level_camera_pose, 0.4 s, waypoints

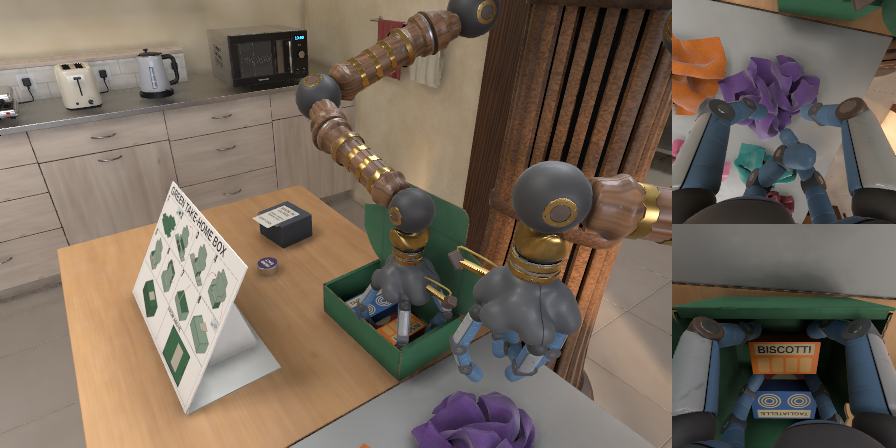R 132 654 690, 0 100 0, -99 0 15, 98, tips 0 -57 179, 57 0 178, 1 61 179, -60 0 179. L 245 506 442, 2 100 0, 6 0 100, 0, tips 0 45 179, 45 0 179, 0 25 114, -5 0 175. Base. Camera 1487, -1 50 87, 100 1 0
R533664422500600500401500515098t500500500i500500500m500500500r500500500 L561626361502600500506500600000t500500500i500500500m500500500r500500500 B500500500

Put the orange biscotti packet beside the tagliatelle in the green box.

R533654422500600500401500515082t500508498i489500498m499487497r513501497 L561627361502600500506500600000t500501501i501500500m501500500
